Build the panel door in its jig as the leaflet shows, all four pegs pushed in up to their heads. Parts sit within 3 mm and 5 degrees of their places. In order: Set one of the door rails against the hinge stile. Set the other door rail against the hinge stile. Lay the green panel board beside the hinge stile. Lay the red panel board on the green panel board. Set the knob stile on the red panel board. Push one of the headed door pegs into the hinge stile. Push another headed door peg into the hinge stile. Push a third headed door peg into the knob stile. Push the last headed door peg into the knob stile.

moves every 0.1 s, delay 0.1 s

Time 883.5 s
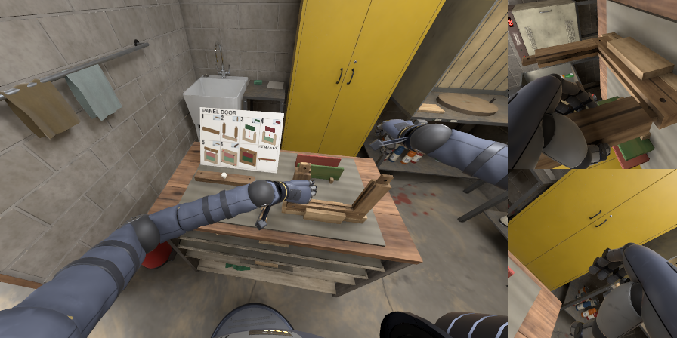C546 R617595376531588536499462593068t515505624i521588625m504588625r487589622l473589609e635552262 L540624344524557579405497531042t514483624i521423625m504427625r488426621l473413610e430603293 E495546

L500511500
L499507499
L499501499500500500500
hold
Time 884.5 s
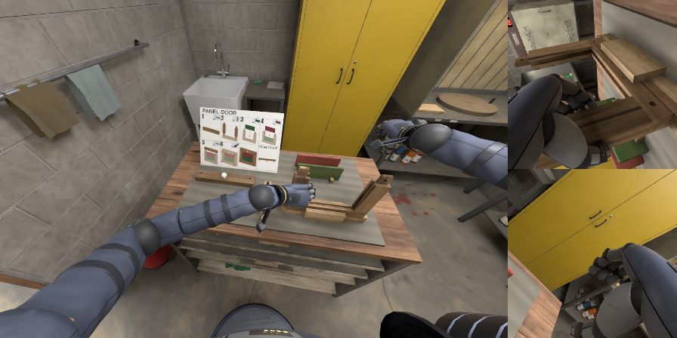C546 R617595376531588536499462593068t515505624i521588625m504588625r487589622l473589609e635552263 L540628344524557579405497531046t514485624i521421625m504426625r488425621l472412610e431605292 E495546

Lt500503500i500496500m500496500r500496500l500495498
Lt501511500i500488500m500487500r500489500l499489496
Lt501510500m500488500r500490500l500492497
Lt501506500i500495500l499493497
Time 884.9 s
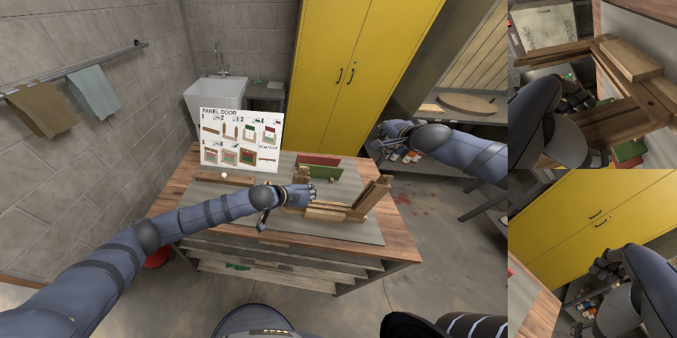C546 R617595376531588536499462593068t515505624i521588625m504588625r487589622l473589609e635552262 L540629344524557578405497531063t514492624i521412625m504417625r488416622l473406607e431605292 E495546

L500499500i500501500
Lr500499500l499500500
Lt500499500l500502501
Li500501500l500503501
Ll500504502
Ll500504502
R497501501499501500500t500505500i500496500m500496500r500496500l500498500 L499499498
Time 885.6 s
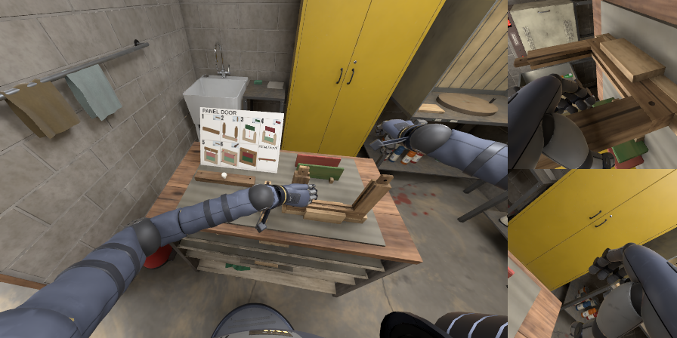C546 R617595376531588536499462593068t515505624i521588625m504588625r487589622l473589609e635552263 L540628344524557579405497531068t515495624i521412625m504411625r488411622l472407608e431605292 E495546

R483507507495502502500t500513500i500488500m500488500r500488500l500490500 L496495486
R466514513491503503500t500513500i500488500m500488500r500488500e487492536 L492491474e494504496
R457518516489504503500t500511500i500488500m500488500r500488500l499494499e481490544 L486489469499498499500e487513486
R457517517488504503500t500502500i500498500m500499500r500494500l499496499 L479488472498495498500
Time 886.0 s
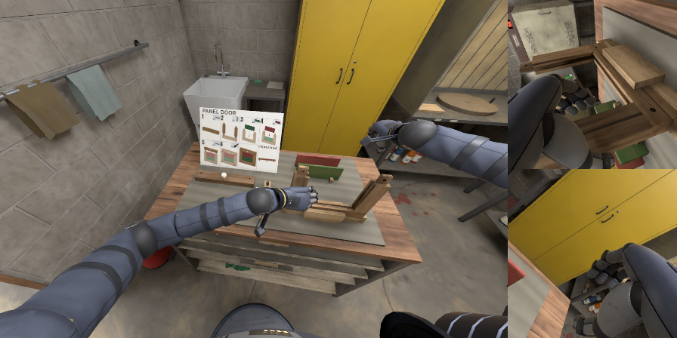C546 R607599379530592527504471596045t515517624i521577625m504577625r487577622l473579610e630549276 L537625337524557579405497531068t515495624i521412625m504411625r488411622l473411609e426608289 E495546

R458518516488504504500t501515498i500492499m500496499r500495500l500494500 L471489481497490496500
R460518515489504504500t500503500i500497500m500496500l500496500 L464491492497486495500
R464521515490503503500t500502500i500497500l500498500 L461493498496485495500
R467524515491503503500t501510498i500493499m500496499 L460493501496485494500
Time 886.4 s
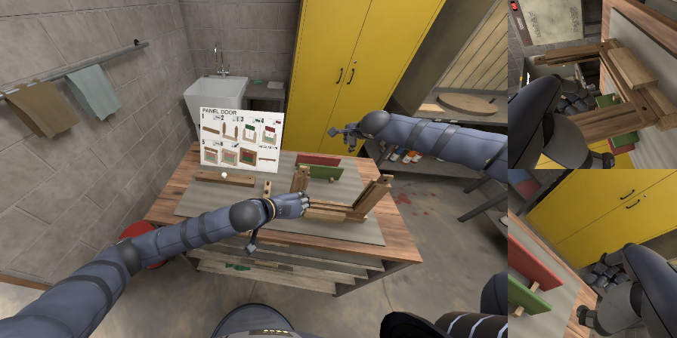C546 R591606385526596510510487599030t515526623i521570625m504572625r487572622l473574609e621548290 L526621330516559579402503518068t515495624i521412625m504411625r488411622l473411609e420613281 E495546

R474528514493503503500t500499500i500500501m500499500e474505527 L460494501496484494500
R481530512495502502500t500497501i500502500e478507521 L461494501496484494500
R490531510e483512516 L462493501496484495500
R497533508499500500500m500501500e486514512 L462492501497484495500
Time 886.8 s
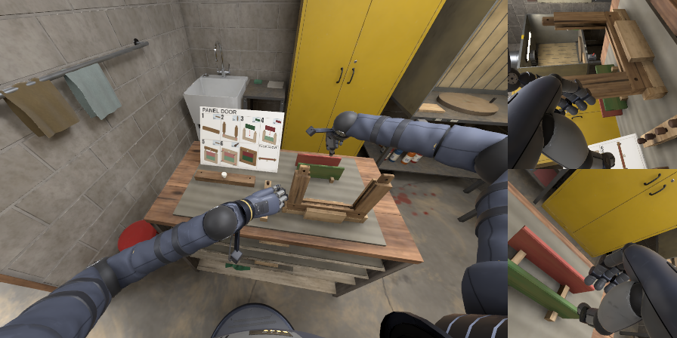C546 R579620390522597497514500599030t515525624i521570625m504570625r487571622l473573609e608552303 L506618330502564577401514491068t515495624i521412625m504411625r488411622l473411609e410617268 E495546

R501535507 L461493501496484494500
R501531507 L463493501496485495500
R500519504 L477496501498491497500
R500506502
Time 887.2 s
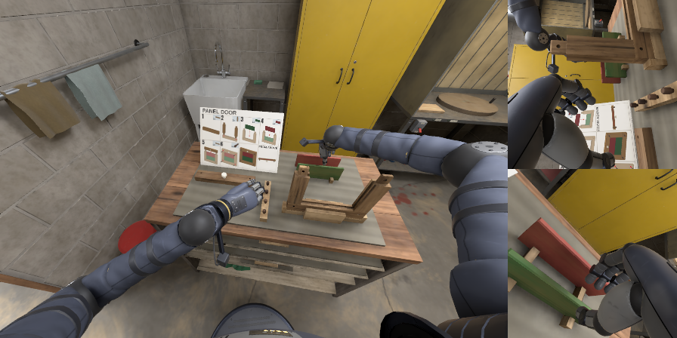C546 R579634394523597496514501599032t515524625i521570625m504571625r487571622l473573609e604558307 L489615330491568572407521469068t515495624i521412625m504411625r488411622l473411609e403618261 E495546

R501500500
hold
hold
hold
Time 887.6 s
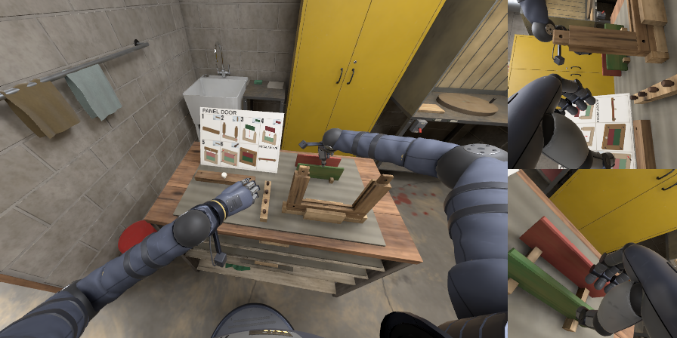C546 R579635394523597497514500599032t515524625i521570625m504571625r487571622l473573609e604558307 L489615330491568572408521468068t515495624i521412625m504411625r488411622l473411609e403618261 E495546

R499508500 L499500500
R500515500
R500518500
R500516500
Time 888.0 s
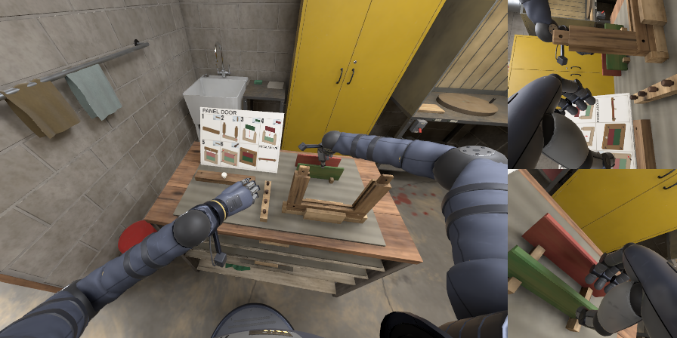C546 R579639394523597497515500599032t515524625i521570625m504571625r487571622l473573609e603561307 L489615330491568572408521468068t515495624i521412625m504411625r488411622l473411609e404618261 E495546

R500516500
R499515500
R499509500
R500502500
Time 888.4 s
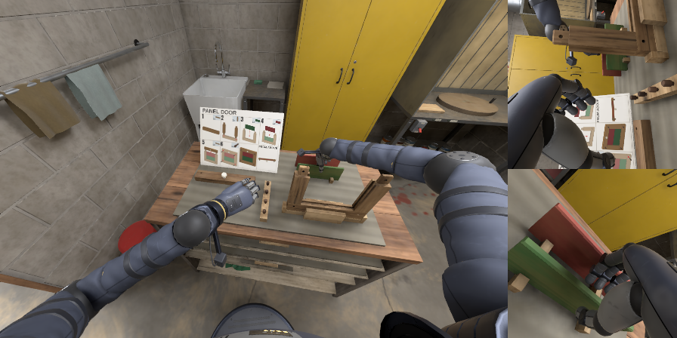C546 R578646394523597497515500599032t515524625i521570625m504571625r487571622l473573609e601564308 L489615330491568572408521468068t515495624i521412625m504411625r488411622l473411609e403618261 E495546

hold
hold
Rt501508500i500493500m500493500
Rt501513500i501492501m500492502
Ri501492501m500492502
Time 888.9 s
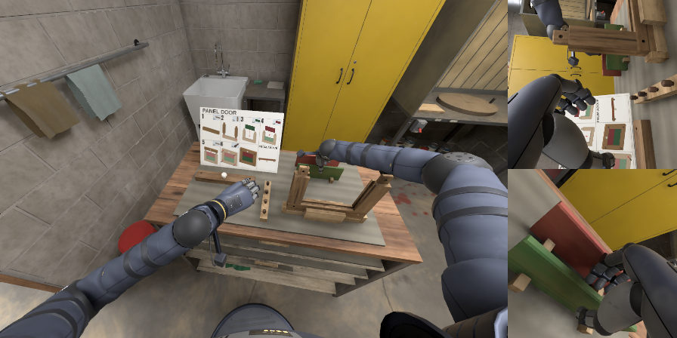C546 R579646394523597497514500599024t516528625i521567625m504567625r487571622l473573609e601564308 L489615330491568572408521468068t515495624i521412625m504411625r488411622l473411609e403618261 E495546

Ri500492500m500490500
Ri499492500m500491499
Ri499493499m500494498
Rm500493497
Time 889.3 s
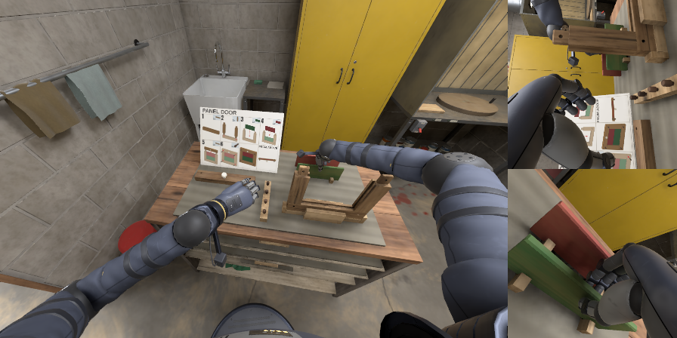C546 R579646394523597497514500599008t516535625i521558626m504558627r487571622l473573609e601564308 L489615330491568572408521468068t515495624i521412625m504411625r488411622l473411609e403618261 E495546

Rt500504499i499494498m501492496
Rt500507498i499493498m501491496
Rt500510496i500492497m501491495
Rt500513495
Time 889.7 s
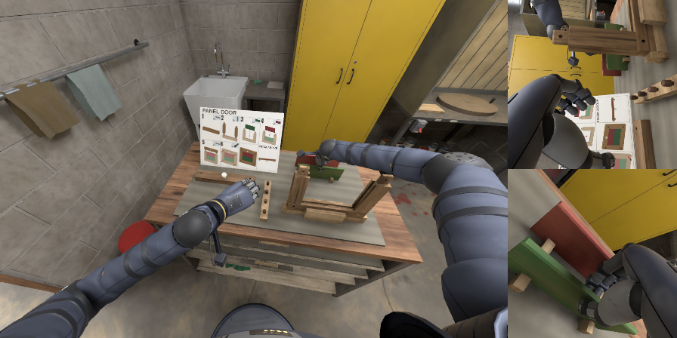C546 R579646394523597497514500599006t516533625i520554625m504554625r487571622l473573609e601564308 L489615330491568572408521468068t515495624i521412625m504411625r488411622l473411609e403618261 E495546

Rt500516494m500494496
R500498500
R500488500e502490500
R500475499
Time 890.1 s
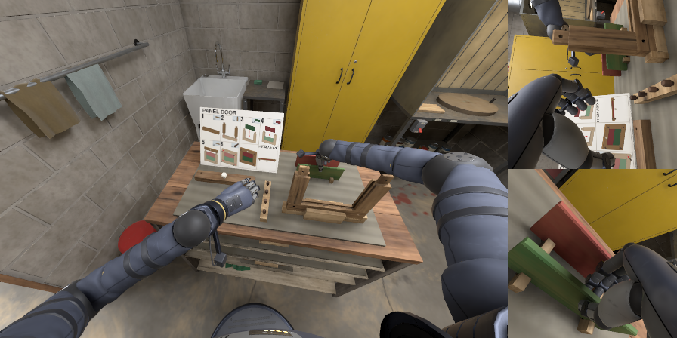C546 R579645394523597497514500599005t516533624i522554625m504553624r487571622l473573609e601563307 L489615330491568572408521468068t515495624i521412625m504411625r488411622l473411609e403618260 E495546

R500464497
R499457493
R498452489
R497449487e514475488
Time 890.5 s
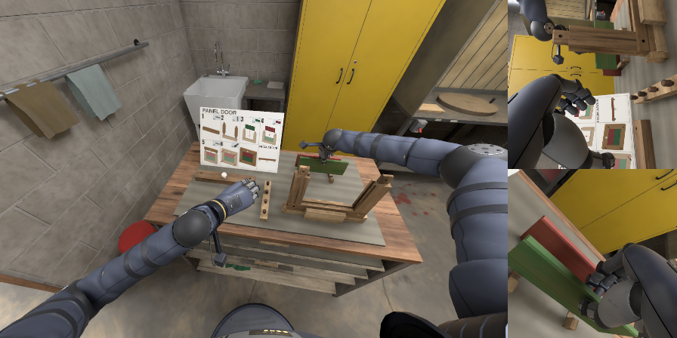C546 R579632393523597497514500599005t516534624i522554625m504553624r487571622l473573609e605557305 L489615330491568572408521468068t515495624i521412625m504411625r488411622l473411609e403618260 E495546

R497447486499499500500e513474488
R498447485499499500500e512477488
R498447484e512478486
R497449481499499500500
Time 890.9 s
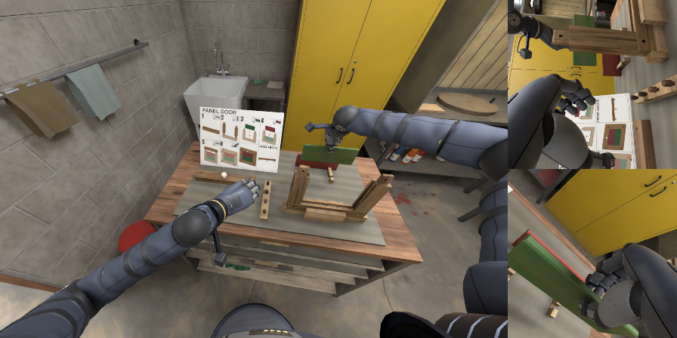C546 R577606386523597497513500599005t516534624i522554625m504553624r487571622l473573609e613544298 L489615330491568572408521468068t515495624i521412625m504411625r488411622l473411609e403618260 E495546

R496450478
R496452475499499500500
R495457468499498500500
R494463461499498500500
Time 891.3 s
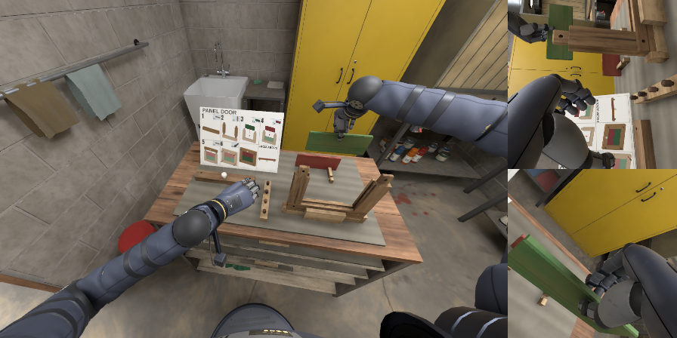C546 R576585375523597497512500599005t516534624i522554625m504553624r487571622l473573609e618538291 L489615330491568572408521468068t515495624i521412625m504411625r488411622l473411609e403618261 E495546

R493472455499498500500e513489479
R492480451498498500500
R492488453498498500500
R493495458
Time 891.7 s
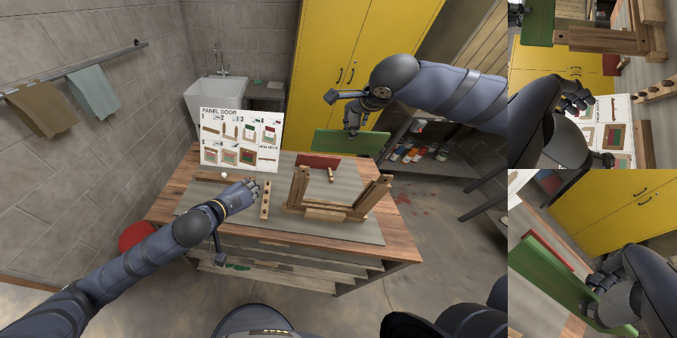C546 R573574358523597498509501600005t516534624i522554625m504553624r487571622l473573609e623535284 L489615330491568572408521468068t515495624i521412625m504411625r488411622l473411609e403618261 E495546

R495501467499499500500
R496505476
R498504488
R499502496
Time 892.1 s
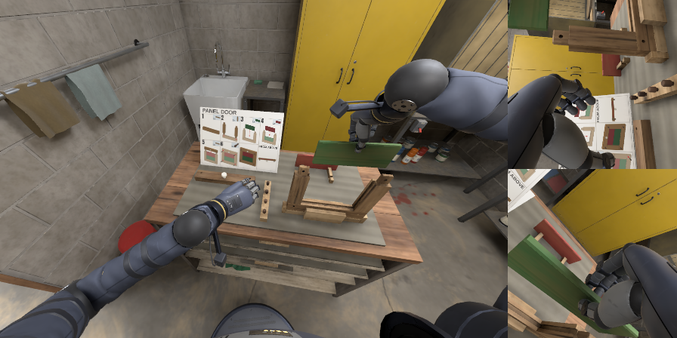C546 R571574343523597497507501600005t516534624i522554625m504553624r487571622l473573609e627537278 L489615330491568572408521468068t515495624i521412625m504411625r488411622l473411609e403618261 E495546

hold
hold
R500502501499502502500
R500505501499503503500
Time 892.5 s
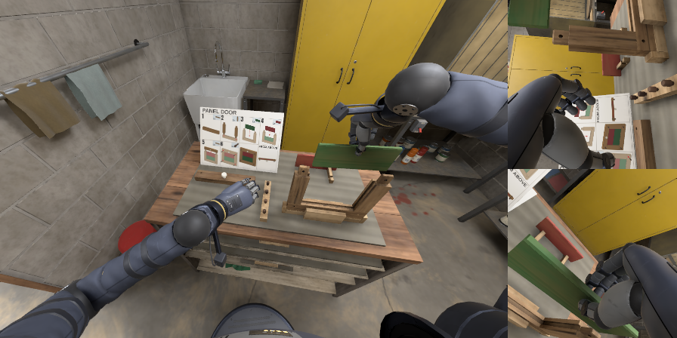C546 R571575342523597497507502600005t516534624i522554625m504553624r487571622l473573609e627537278 L489615330491568572408521468068t515495624i521412625m504411625r488411622l473411609e403618261 E495546

R500506501
R499506500500501501500
R499506500
R500507500
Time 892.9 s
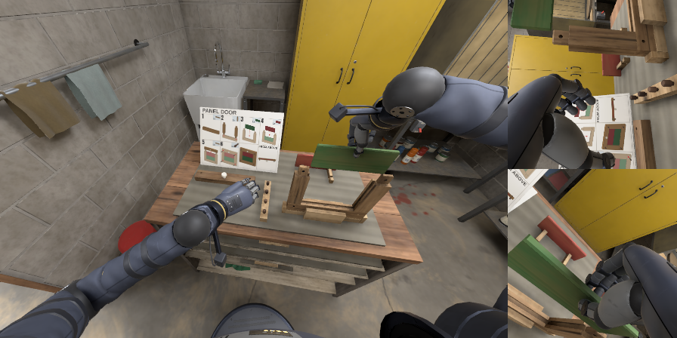C546 R571577343520598495510503599005t516534624i522554625m504553624r487571622l473573609e627538278 L489615330491568572408521468068t515495624i521412625m504411625r488411622l473411609e403618261 E495546

R500509499
R500511499
R500512500
R500511500
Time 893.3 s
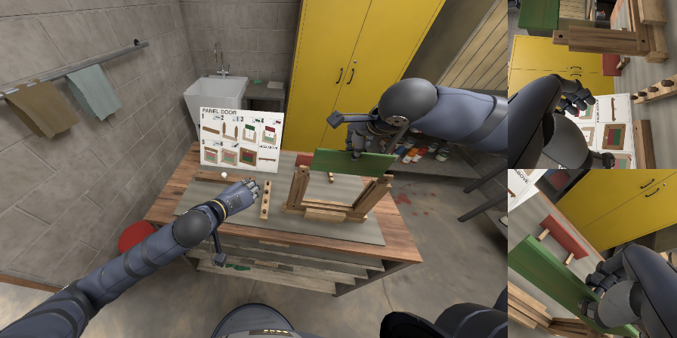C546 R571582343520598495510503599005t516534624i522554625m504553624r487571622l473573609e628540278 L489615330491568572408521468068t515495624i521412625m504411625r488411622l473411609e403618261 E495546

R500507499
hold
hold
hold
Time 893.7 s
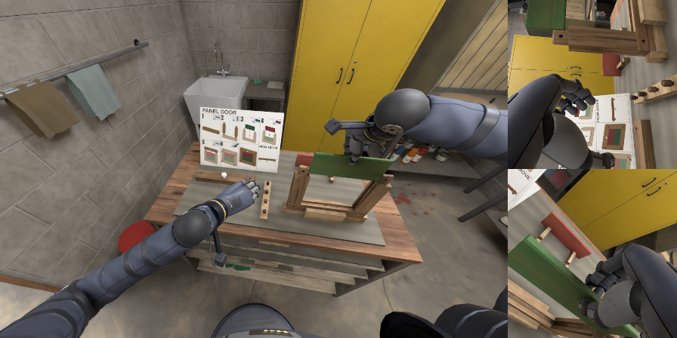C546 R571584343520598495510503599005t516534624i522554625m504553624r487571622l473573609e628541278 L489615330491568572408521468068t515495624i521412625m504411625r488411622l473411609e403618261 E495546

R500502500
R500504500
R499505500
R499505500
R500506500
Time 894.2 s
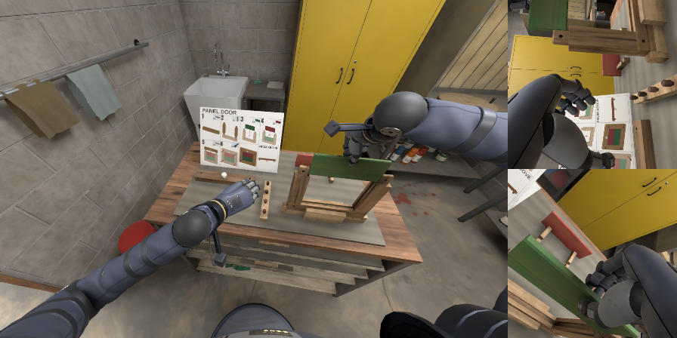C546 R571586343520598495510503599005t516534624i522554625m504553624r487571622l473573609e628541278 L489615330491568572408521468068t515495624i521412625m504411625r488411622l473411609e403618261 E495546

R500506500501500500500e500498499
R500505500
R500504499
R500503499
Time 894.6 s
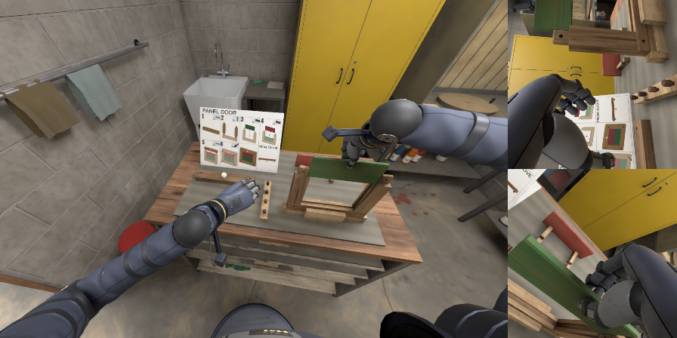C546 R571589343520598496510502599005t516534624i522554625m504553624r487571622l473573609e628542277 L489615330491568572408521468068t515495624i521412625m504411625r488411622l473411609e403618261 E495546

hold
hold
hold
R500508500500500499500
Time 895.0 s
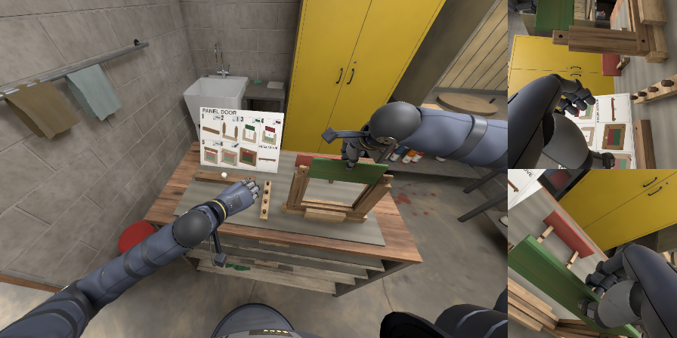C546 R571590343519598496510502599005t516534624i522554625m504553624r487571622l473573609e628542277 L489615330491568572408521468068t515495624i521412625m504411625r488411622l473411609e403618260 E495546

R500517500
R500527500
R500533500500499500500
R500536499
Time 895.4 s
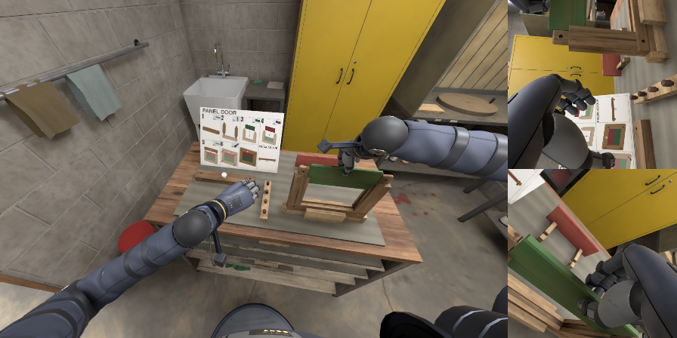C546 R571599343521598496510502599005t516534624i522554625m504553624r487571622l473573609e628544278 L489615330491568572408521468068t515495624i521412625m504411625r488411622l473411609e403618261 E495546

R500535500
R500535500
R500535500e498507505
R500534500
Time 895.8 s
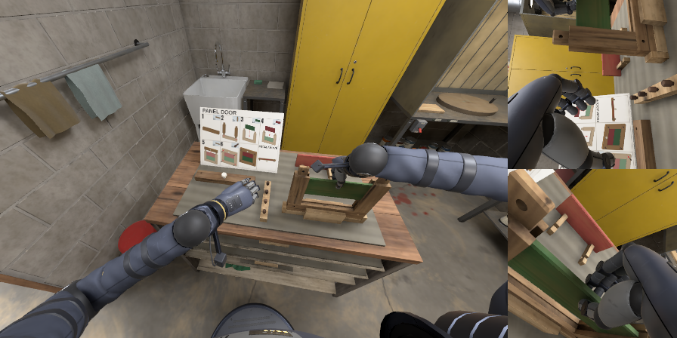C546 R571616343521598496509502600005t516534624i522554625m504553624r487571622l473573609e627549280 L489615330491568572408521468068t515495624i521412625m504411625r488411622l473411609e403618261 E495546

R500531500
R500523499
R500514500
R500510500
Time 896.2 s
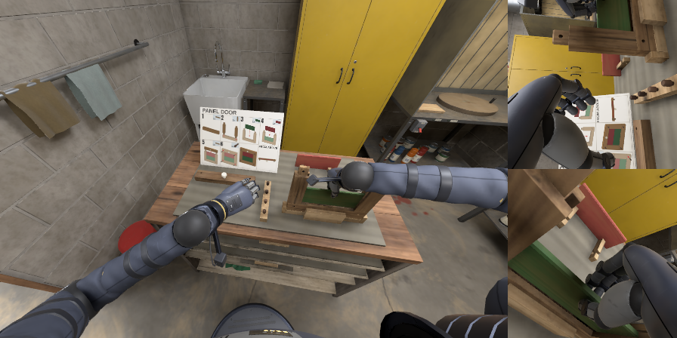C546 R571627343521598496509502600005t516534624i522554625m504553624r487571622l473573609e626552282 L489615330491568572408521468068t515495624i521412625m504411625r488411622l473411609e403618261 E495546

R500509499
hold
R499501500
Rt498505500i499500500m500502502
Rt497508500m500503503
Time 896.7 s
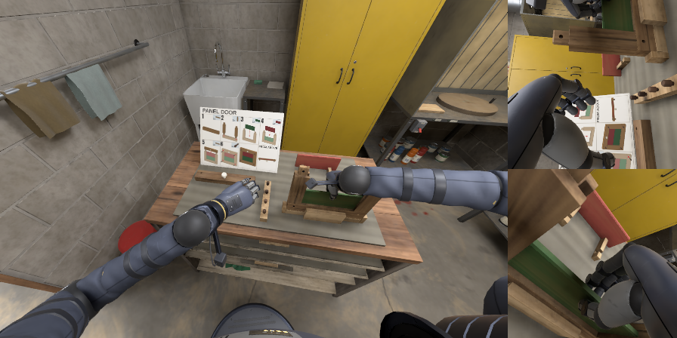C546 R571629343521598496509502600005t516534624i522554625m504553624r487571622l473573609e626553283 L489615330491568573408521468068t515495624i521412625m504411625r488411622l473411609e403618261 E495546

Rt498507500m500502502
Rt501502499m500499499
Rt502498498i501499499m500498497r500501500l500501500
Rt502497499i501500500m500500498r500503500l500503500
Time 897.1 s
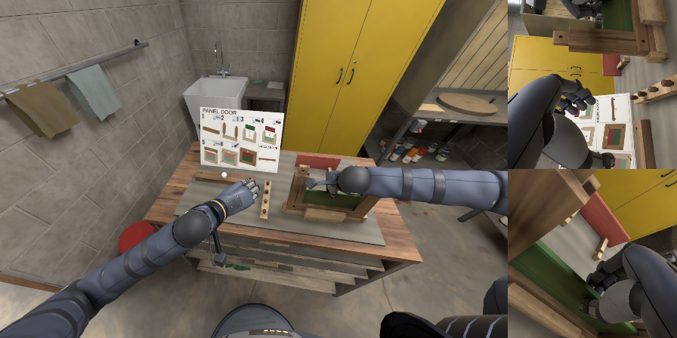C546 R571629343521598496509502600007t514534625i521556626m504556626r487571622l473573609e626553283 L489615330491568573408521468068t515495624i521412625m504411625r488411622l473411609e403618261 E495546

Rt501496499i501502500m500502499r500504500l500504500
R500500500t501496500i500504500m500504500r500505500l500505500
Rt500490500i500513500m500513501r500509500l500508500
Rt500493500r500506500
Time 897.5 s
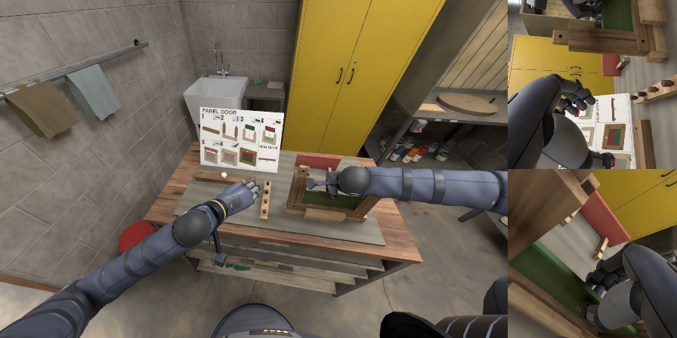C546 R571629343521598496509502600015t516529624i522559626m504559625r487576622l473578609e626553283 L489615330491568572408521468068t515495624i521412625m504411625r488411622l473411609e403618261 E495546

Rt499496500m500509500r500501500l500501500
Ri499503500r500496500l500497500
R500496500r500494500l500495500
R500484500r500493500l500494500
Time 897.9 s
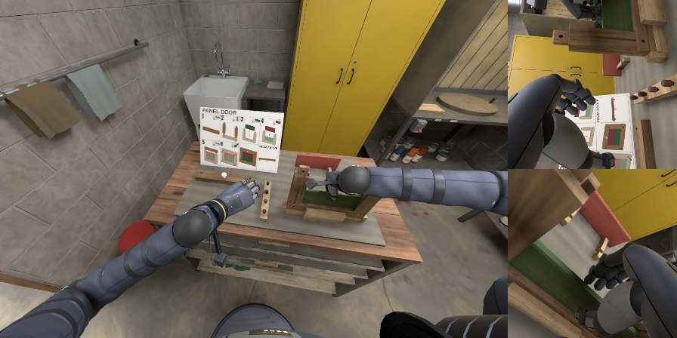C546 R571629343521598496509502600032t515523624i521570626m504570625r487578622l473581609e626553283 L489615330491568572408521468068t515495624i521412625m504411625r488411622l473411609e403618261 E495546

R500472501r500494500l500493500
R501468507e501488497
R502472516500501500500e499487502
R505483533e493491511
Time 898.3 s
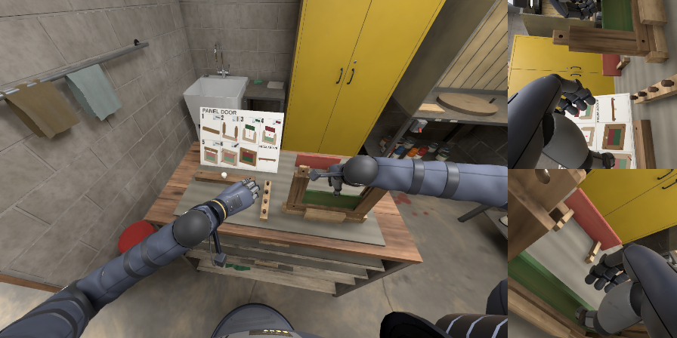C546 R571618345520598496509502600032t515523624i521570626m504570625r487571622l473573609e626549282 L489615330491568573408521468068t515495624i521412625m504411625r488411622l473411609e403618261 E495546

R507493546500501499500e488495519
R507496550e485496522
R507497550501501499500e483498523
R508497549e481497523
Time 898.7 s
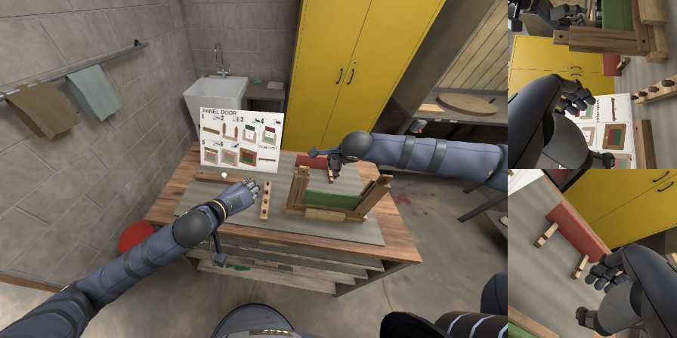C546 R574615364521598496511502599032t515523624i521570626m504570625r487571622l473573609e620548291 L489616330491568572408521468068t515495624i521412625m504411625r488411622l473411609e403618260 E495546

R508497549501501500500
R508497550501502500500
R507499549
R507501548502501499500
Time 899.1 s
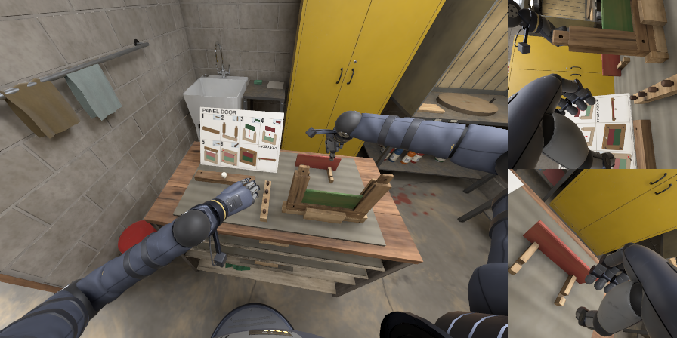C546 R577613383521598496513502599032t515523624i521570626m504570625r487571622l473573609e613547299 L489615330491568573408521468068t515495624i521412625m504411625r488411622l473411609e403618261 E495546

R507506545
R506514539e470510523
R505523532
R504530522501500499500
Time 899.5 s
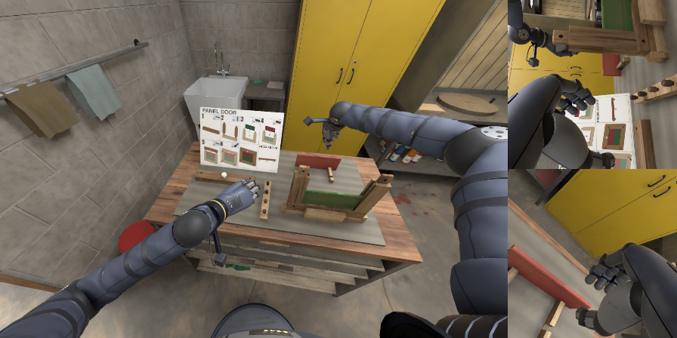C546 R580617404522598496514501599032t515523624i521570626m504570625r487571622l473573609e597552311 L489615330491568573408521468068t515495624i521412625m504411625r488411622l473411609e403618261 E495546

R503535514
R502536510
R501532507
R500518503
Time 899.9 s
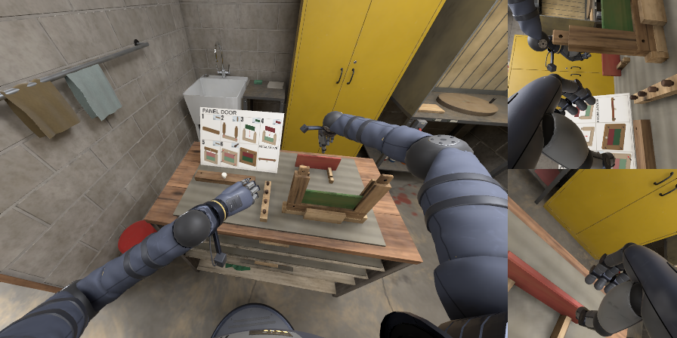C546 R581632411522597496514501599032t515523624i521570626m504570625r487571622l473573609e589562315 L489616330491568572408521468068t515495624i521412625m504411625r488411622l473411609e403618260 E495546

hold
R500500500
hold
hold
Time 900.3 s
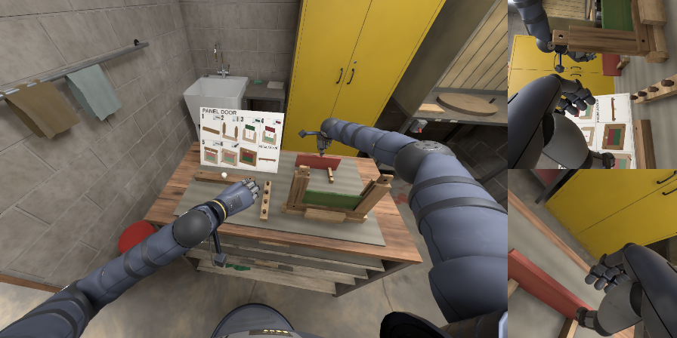C546 R581635411522597497514500599032t515523624i521570626m504570625r487571622l473573609e589563315 L489615330491568573408521468068t515495624i521412625m504411625r488411622l473411609e403618261 E495546

R500508500
R500516500
R500518500
R501516500
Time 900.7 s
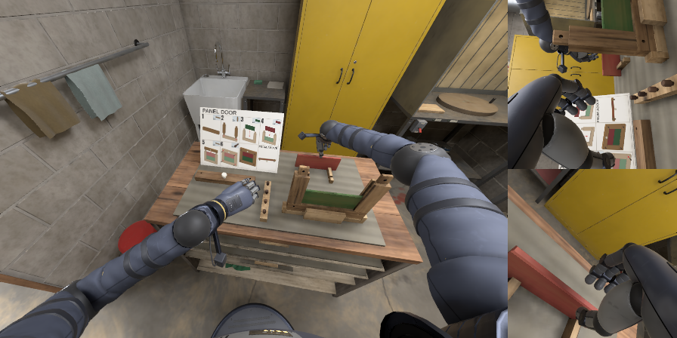C546 R581638411522597497514500599032t515523624i521570626m504570625r487571622l473573609e587565315 L489615330491568572408521468068t515495624i521412625m504411625r488411622l473411609e403618261 E495546

R500516499
R500515500
R500509500
hold
